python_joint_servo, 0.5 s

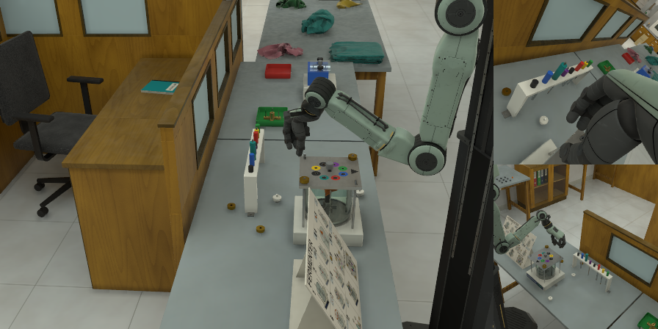R joints 35 -1 124 -30 -98 43, 381 -315 289, 0 -1 -100, 3 -100 1, 31, tips 20 31 149, 31 81 150, 8 81 149, -13 49 80. Torso joints 838. Base. Camera 982 1222 1151, -24 -84 -49, -96 29 -3
arm.servo_j([0.605, -0.019, 2.165, -0.516, -1.703, 0.749])
arm.gripper.move(0.031)
arm.move_thumb(0.020, 0.031, 0.149)
arm.move_index(0.031, 0.081, 0.150)
arm.move_middle(0.008, 0.081, 0.149)
arm.move_ring(-0.013, 0.049, 0.080)
torso.move(0.838)
base.move(0.000, 0.000, 0.000)

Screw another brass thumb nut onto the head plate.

arm.servo_j([0.610, -0.024, 2.173, -0.512, -1.703, 0.745])
arm.gripper.move(0.030)
arm.move_thumb(0.019, 0.031, 0.149)
base.move(0.073, 0.000, 0.001)
